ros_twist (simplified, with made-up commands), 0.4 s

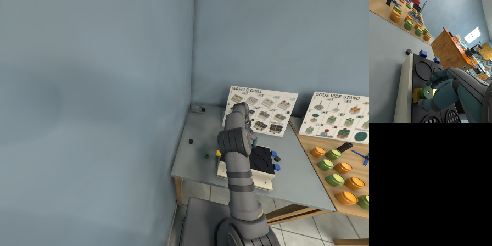R 505 -87 106, 1 0 -100, -68 -73 0, 35, tips 13 16 104, 20 64 105, 6 64 105. Base. Camera 19 176 694, 69 15 -71, 21 -98 0

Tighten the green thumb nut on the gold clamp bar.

twist: {linear: {x: -0.003, y: 0.001, z: 0.002}, angular: {x: 0.00, y: 0.00, z: 1.20}}
gripper: {position: 0.036}
thumb: {thumb_x: 0.000, thumb_y: 0.000, thumb_z: 0.000}
index: {index_x: 0.000, index_y: 0.000, index_z: 0.000}
middle: {middle_x: 0.000, middle_y: 0.000, middle_z: 0.000}
cmd_vel: {linear: {x: 0.000, y: 0.000}, angular: {z: 0.000}}
